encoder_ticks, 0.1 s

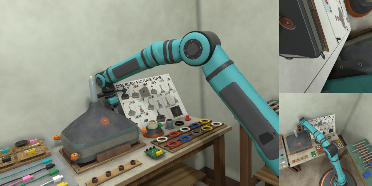R joints -23 31 76 -9 77 -63, 873 315 82, 0 -17 -99, -100 2 0, 32. Camera -206 680 433, 88 -43 -20, -45 -89 -10
1782,2399,2910,1947,2927,1333,32

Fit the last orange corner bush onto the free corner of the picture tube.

1781,2399,2909,1947,2928,1333,37
